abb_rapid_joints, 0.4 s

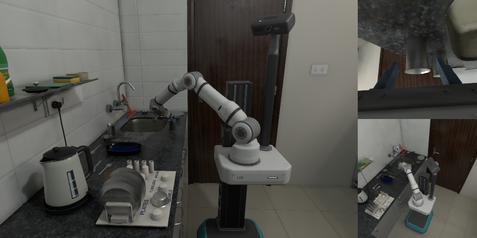R joints 129 51 75 -53 61 -67, -486 -427 921, -60 38 -71, -53 -85 0, 71. Torso joints 468. Base. Camera 1129 -304 1419, -96 -3 -29, -3 100 -2
MoveAbsJ [128.9,50.5,74.9,-53.0,61.4,-67.2], vmax, fine, tool0;
g_MoveTo 71.5;
Set_torso [467.5];
Set_base [0.0,0.0,0.0];

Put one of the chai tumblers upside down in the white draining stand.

MoveAbsJ [132.1,54.3,73.8,-55.4,57.6,-66.4], vmax, fine, tool0;
